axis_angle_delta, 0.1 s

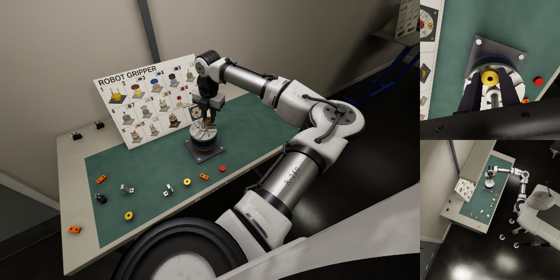R 713 -202 988, 0 0 -100, -73 -68 0, 25. Base. Head -21 51. Camera 241 -27 1470, 59 -22 -78, -36 -93 0

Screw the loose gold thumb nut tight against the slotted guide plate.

position: -0.1 0.1 0.0; rotation: 0.00 0.00 -1.00 32.1; gripper: 0.0
base: 0.0 0.0 0.0
